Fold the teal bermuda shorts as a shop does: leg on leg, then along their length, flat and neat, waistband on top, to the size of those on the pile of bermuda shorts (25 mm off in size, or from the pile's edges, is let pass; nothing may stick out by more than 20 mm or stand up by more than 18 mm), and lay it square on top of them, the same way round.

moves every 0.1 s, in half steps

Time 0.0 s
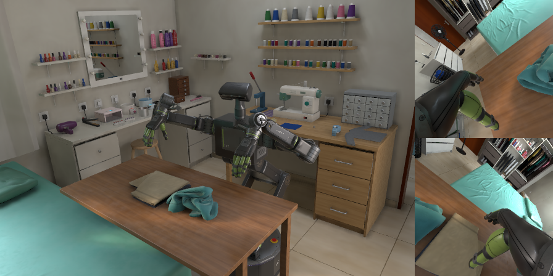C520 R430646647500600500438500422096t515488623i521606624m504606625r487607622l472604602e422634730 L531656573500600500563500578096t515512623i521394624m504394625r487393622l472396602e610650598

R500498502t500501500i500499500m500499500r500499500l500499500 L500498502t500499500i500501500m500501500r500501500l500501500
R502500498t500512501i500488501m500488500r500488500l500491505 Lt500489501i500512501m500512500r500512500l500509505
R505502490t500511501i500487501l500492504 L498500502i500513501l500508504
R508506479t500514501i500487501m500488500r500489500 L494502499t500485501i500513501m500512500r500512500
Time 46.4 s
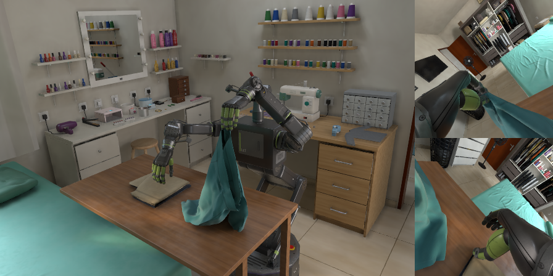C520 R446674596500600500460500409060t515509625i521585625m504585625r487585621l472587609e448644693 L514602558474591467557542571000t515457625i522447626m503452624r488454622l472451609e595622584

hold
hold
hold
hold
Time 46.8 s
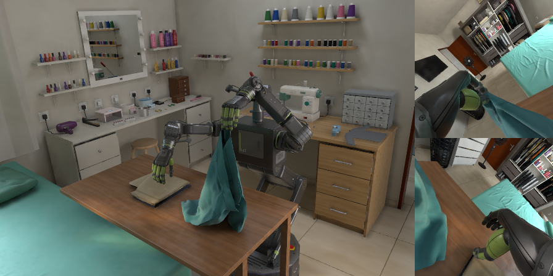C520 R445674597500600500460500409060t515509625i521584625m504585625r487585621l472587609e448644693 L514602558474591467557542571000t515457625i522447626m503452624r488454622l472451609e595622584

hold
hold
hold
hold
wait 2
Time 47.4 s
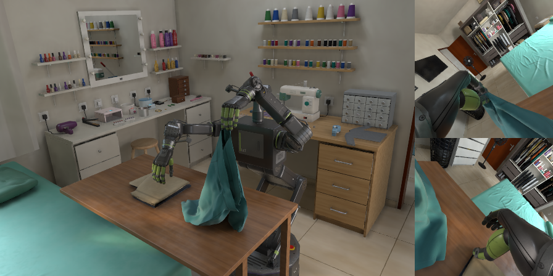C520 R445674597500600500459500409060t515509625i521585625m504585625r487585621l472587609e448644693 L514602558474591467557542571000t515457625i522447626m503452624r488454622l472451609e595622584

R502494502 L502494502e506494501
R502484502e500494496 L502484502e506484501
R502474502e500484496 L504472502e502476500
R502464502e500470498 L502462502e500468500
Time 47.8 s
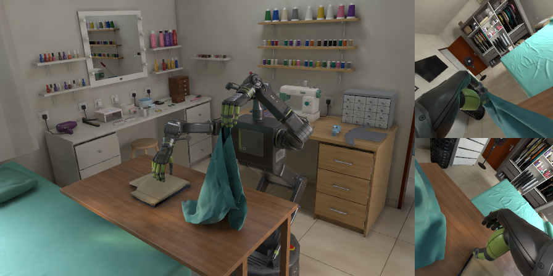C520 R445671597500600500459500409060t515509625i521584625m504585625r487585621l472587609e448642693 L514598558474591467557542571000t515457625i522447626m503452624r488454622l472451609e596618584

R502454502e500458498 L502454502e498460500
R502446502e502452496 L502444504e496452502
R502442500e502450496 L502440504e496448504
R502448502e502452496 L502446504e498452502
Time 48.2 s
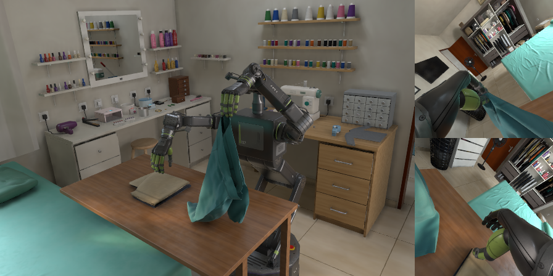C520 R446659596500600500460500409060t515509625i521585625m504585625r487585621l472587609e448632693 L514587558474591467557542571000t515457625i522447626m503452624r488454622l472451609e595608585

R502450502e500456498 L502450502e498456500
R500454502e500456498 L502454502e500458500
R502454502e500456498 L502452502e500456500
R502454502e500458498 L502452502e500458500
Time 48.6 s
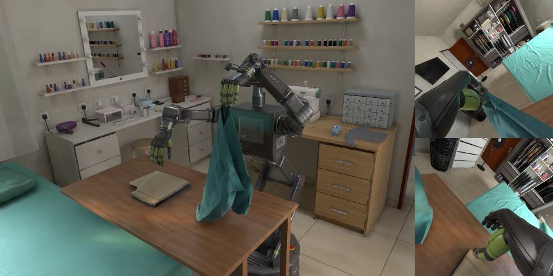C520 R446650597500600500460500409060t515509625i521584625m504585625r487585621l472587609e448623693 L514577558474591467557542571000t515457625i522447626m503452624r488454622l472451609e595598585

R502454502e500458498 L502452502e498458500
R502454502e500458498 L502454504e500458500
R502454502e500456498 L502454504e500458500
R502456502e500458498 L504454502e500458500
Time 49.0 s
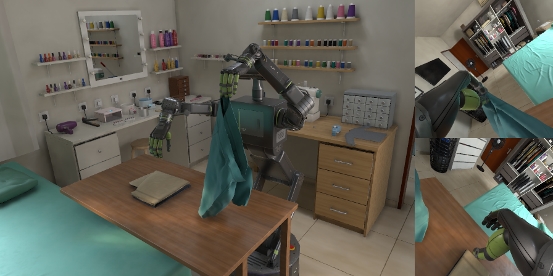C520 R446641596500600500460500409060t515509625i521584625m504585625r487585621l472587609e448613693 L514569558474591467557542571000t515457625i522447626m503452624r488454622l472451609e595589585

R502456502e500458498 L504454502e498458500
R502456502e500458498 L502454502e498458500
R502454502e500456498 L502452504e498458500
R502454502e500458498 L502452504e498458500
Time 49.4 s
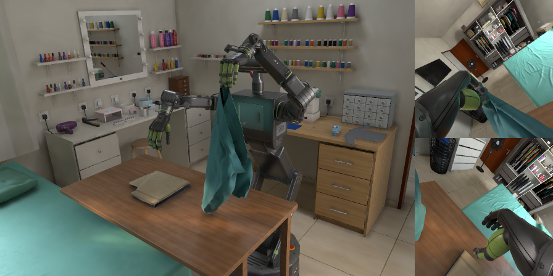C520 R446631596500600500459500409060t515509625i521584625m504585625r487585621l472587609e448604693 L514559558474591467557542571000t515457625i522447626m503452624r488454622l472451609e595580585

R502456502e500458498 L502454504e500458500
R502462502e500462498 L502462502e502462496
R502472502e500470498 L502472502e503472494
R502484502e500484498 L502484502
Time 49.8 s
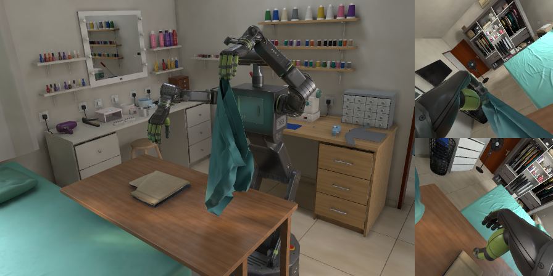C520 R446624596500600500460500409060t515509625i521584625m504585625r487585621l472587609e448595693 L514552558474591467557542571000t515457625i522447626m503452624r488454622l472451609e596571584

hold
hold
hold
hold
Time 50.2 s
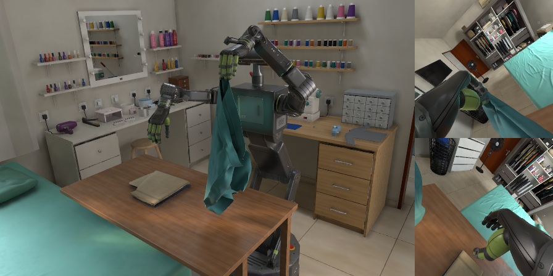C520 R446624596500600500460500409060t515509625i521584625m504585625r487585621l472587609e448595693 L514552558474591467557542571000t515457625i522447626m503452624r488454622l472451609e596571584

hold
hold
hold
R502498504498500496500 L502494504
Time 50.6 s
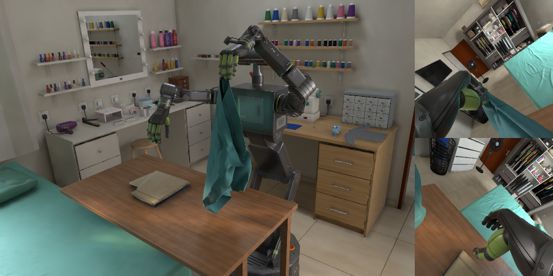C520 R446624596500600500460500409060t515509625i521584625m504585625r487585621l472587609e448595693 L514552558474591467557542571000t515457625i522447626m503452624r488454622l472451609e596571584

R503498506497500494500
R505498509493502489500 L501490506
R507496509490502483500 L499488506
R507496511486504477500 L499488506498500502500
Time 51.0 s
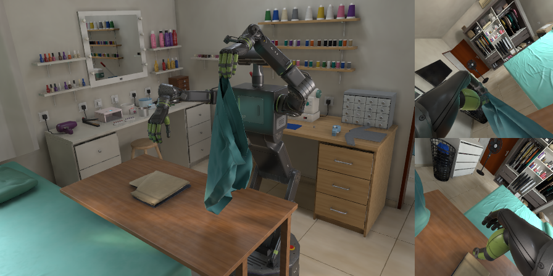C520 R447624597510599494458499409060t515509625i521585625m504585625r487585621l472587609e446597696 L513551558474591467557542571000t515457625i522447626m503452624r488454622l472451609e595570584

R509498513484504474500 L499488506
R511500515483504470500 L499486506
R511500515483504468500 L497484508
R511500515483506468500 L497484508
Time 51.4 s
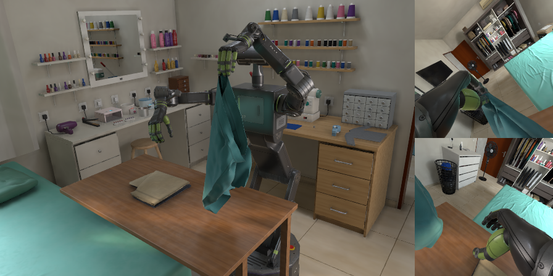C520 R450624599532593482455498411060t515509625i521585625m504585625r487585621l472587609e444603703 L512548559473590466556543570000t515457625i522447626m503452624r488454622l472451609e594569585

R513500513481506468500 L497484508498500502500
R513500513481504468500 L499486506
R513500513481504468500 L499486506
R513500513483504468500 L499484506500502502500
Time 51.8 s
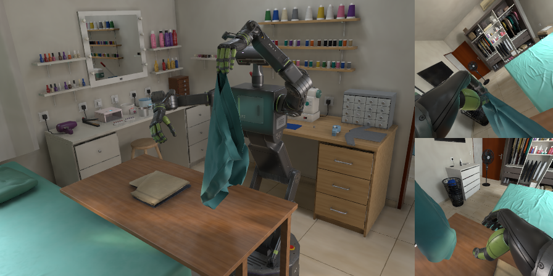C520 R453624602552580469451497413060t515509625i521584625m504585625r487585621l472587609e442610711 L512546560473590465556544570000t515457625i522447626m503452624r488454622l472451609e593568586

R515502514483504470500 L499484506
R515502514481506468500 L499486506
R513502513481506468500 L499486506498500502500
R513502513483504470500 L499486506
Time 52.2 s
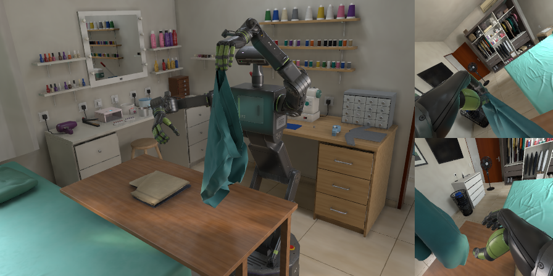C520 R455624604567561457447498415060t515509625i521585625m504585625r487585621l472587609e442617718 L511544561471589465556545569000t515457625i522447626m503452624r488454622l472451609e592566587

R513502513485504472500 L499486506
R513502511486504477500 L500488504
R511500507488502481500 L502490504
R510500505491502485500 L502492504
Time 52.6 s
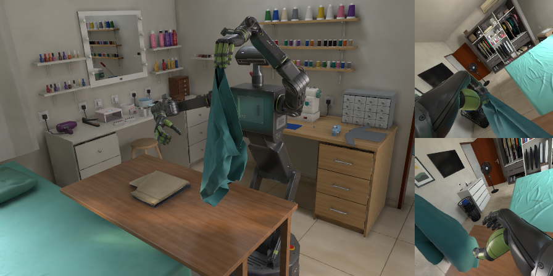C520 R458624605574545450445499417060t515509625i521584625m504585625r487585621l472587609e442622723 L510542561471589465556545569000t515457625i522447626m503452624r488454622l472451609e591565588

R506500503495502491500 L504494502
R504498502498500496500
hold
hold
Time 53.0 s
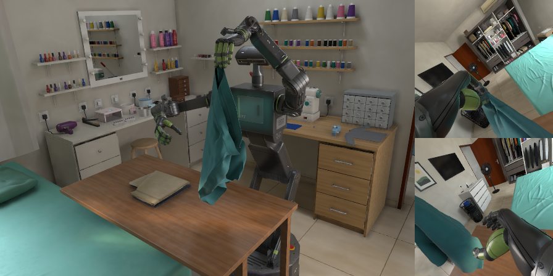C520 R458624606576542450444500417060t515509625i521584625m504585625r487585621l472587609e443624724 L510542561471589465556545569000t515457625i522447626m503452624r488454622l472451609e591565589

hold
L504496502
hold
R506498501
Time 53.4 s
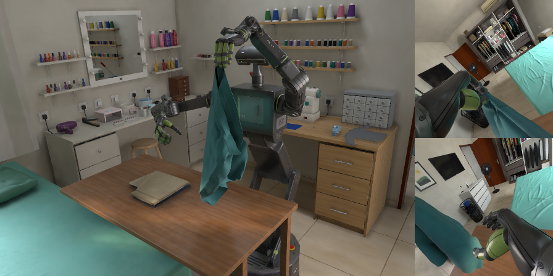C520 R458624606576542450445500417060t515509625i521584625m504585625r487585621l472587609e443624724 L510542561471589465556545569000t515457625i522447626m503452624r488454622l472451609e591565589

L506496501
hold
hold
L504496502
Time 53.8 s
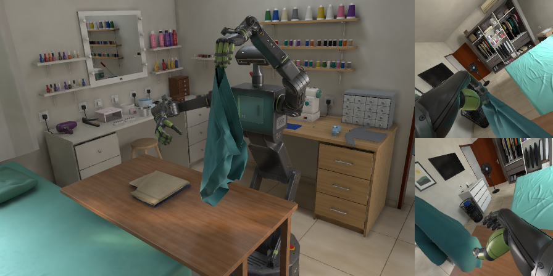C520 R458624605576542450445500417060t515509625i521584625m504585625r487585621l472587609e443624724 L510542561471589465556545569000t515457625i522447626m503452624r488454622l472451609e591565589

hold
hold
hold
hold
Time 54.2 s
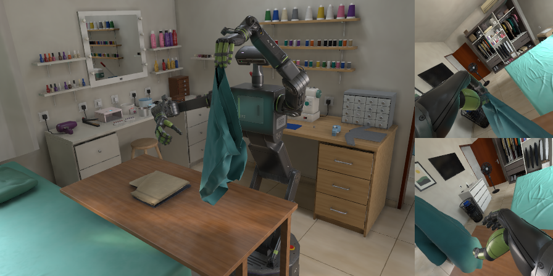C520 R458624605576542450445500417060t515509625i521585625m504585625r487585621l472587609e443624724 L510541561471589465556545569000t515457625i522447626m503452624r488454622l472451609e591565589

hold
hold
hold
hold
hold
